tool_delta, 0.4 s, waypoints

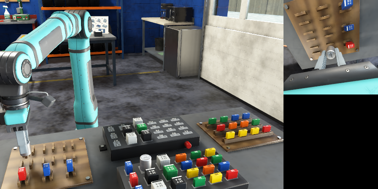R -329 390 621, 0 100 0, 30 0 -95, 28. Camera 460, 0 36 93, 100 0 0

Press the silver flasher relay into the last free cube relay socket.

R654457465500500500472
